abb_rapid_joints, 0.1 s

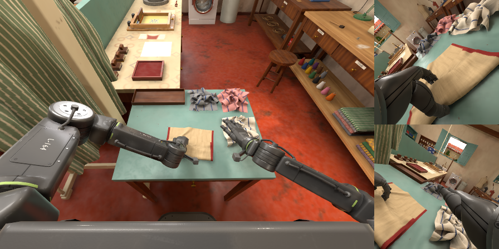R joints 6 58 -41 129 6 -46 70, 431 -168 897, 23 29 -93, 96 8 26, 24, tips 47 87 63, 22 120 81, 4 127 89, -14 121 82, -34 104 70. L joints 72 22 -121 109 16 -69 108, 425 15 814, 4 -1 -100, -98 18 -4, 53, tips 13 -6 104, 20 -73 105, 5 -72 105, -8 -35 48, -18 -34 43. Torso joints 780. Base. Head 0 54. Camera 126 -1 1440, 58 0 -81, 0 -100 0
T_ROB_R: MoveAbsJ [6.1,58.3,-41.5,129.3,5.9,-45.7,69.5], vmax, fine, tool0;
T_ROB_R: g_MoveTo 23.7;
T_ROB_R: Set_thumb [46.7,87.2,62.7];
T_ROB_R: Set_index [22.5,120.3,80.9];
T_ROB_R: Set_middle [3.6,126.7,88.5];
T_ROB_R: Set_ring [-14.4,121.5,82.0];
T_ROB_R: Set_little [-33.7,104.4,70.4];
T_ROB_L: MoveAbsJ [71.7,21.7,-120.5,109.4,15.6,-69.1,107.8], vmax, fine, tool0;
T_ROB_L: g_MoveTo 53.5;
T_ROB_L: Set_thumb [12.7,-6.4,104.5];
T_ROB_L: Set_index [19.7,-72.5,105.1];
T_ROB_L: Set_middle [5.3,-72.4,105.1];
T_ROB_L: Set_ring [-8.1,-34.6,48.0];
T_ROB_L: Set_little [-17.9,-33.9,43.4];
Set_torso [779.8];
Set_base [0.0,0.0,0.0];
Set_head [0.0,54.5];

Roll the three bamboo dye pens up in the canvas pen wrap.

T_ROB_R: g_MoveTo 24.0;
T_ROB_R: Set_thumb [46.3,87.4,62.8];
T_ROB_R: Set_index [22.5,121.1,80.6];
T_ROB_R: Set_middle [3.6,129.1,85.0];
T_ROB_R: Set_ring [-14.8,121.1,82.2];
T_ROB_R: Set_little [-33.4,104.4,70.2];
T_ROB_L: MoveAbsJ [72.2,21.7,-120.1,109.7,17.4,-69.4,107.2], vmax, fine, tool0;
T_ROB_L: g_MoveTo 39.0;
T_ROB_L: Set_thumb [13.4,-19.9,103.6];
T_ROB_L: Set_index [19.6,-67.3,104.7];
T_ROB_L: Set_middle [5.4,-65.4,104.1];
T_ROB_L: Set_ring [-8.1,-34.7,47.9];
T_ROB_L: Set_little [-17.6,-34.0,43.3];
Set_base [-0.1,0.0,0.0];
Set_head [0.1,54.4];
